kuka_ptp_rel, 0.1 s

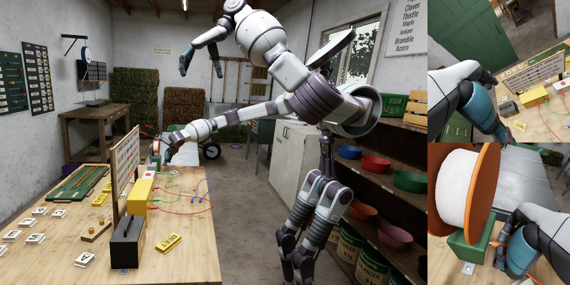R joints 74 46 -78 70 40 -82 141, 815 -499 33, 35 6 -94, -22 -97 -14, 0, tips 23 46 133, 27 71 136, 9 56 79. L joints 108 36 -54 99 67 -109 51, 697 139 655, 0 0 -100, -100 0 0, 119, tips 21 14 152, 30 -130 154, 6 -130 154. Torso joints 544. Base. Camera 867 1074 643, -23 -94 -26, -97 23 6

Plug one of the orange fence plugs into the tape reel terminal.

R: PTP_REL {A1 0.22, A2 -0.85, A3 0.20, A4 -1.45, A5 0.26, A6 -0.64, A7 0.17}
L: PTP_REL {A1 -0.03, A2 -0.01, A3 -0.03, A4 -0.10, A5 -0.03, A6 0.06, A7 -0.07}
